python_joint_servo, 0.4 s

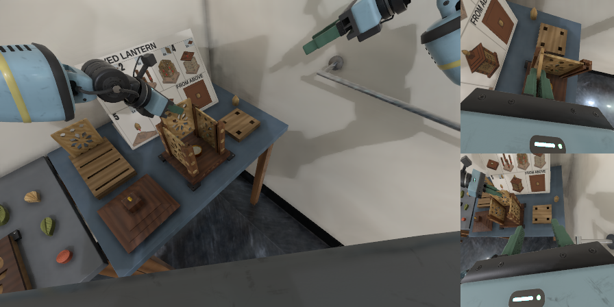R joints 93 46 -37 91 -93 85 -13, 605 -255 365, 45 55 -70, 76 -64 -1, 55. L joints 125 31 -119 87 -75 27 -2, 642 93 178, 42 -52 -74, -77 -64 0, 6. Torso joints 445. Base. Head -7 52. Camera 166 -9 551, 61 -7 -79, -12 -99 0
right.servo_j([1.631, 0.804, -0.641, 1.588, -1.630, 1.480, -0.221])
right.gripper.move(0.055)
left.servo_j([2.190, 0.548, -2.077, 1.511, -1.310, 0.475, -0.028])
left.gripper.move(0.006)
torso.move(0.445)
base.move(0.000, 0.000, 0.000)
head.move(-0.122, 0.908)

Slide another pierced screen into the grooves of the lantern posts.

right.servo_j([1.629, 0.805, -0.641, 1.587, -1.630, 1.479, -0.222])
left.servo_j([2.137, 0.531, -2.104, 1.490, -1.340, 0.417, -0.023])
left.gripper.move(0.000)
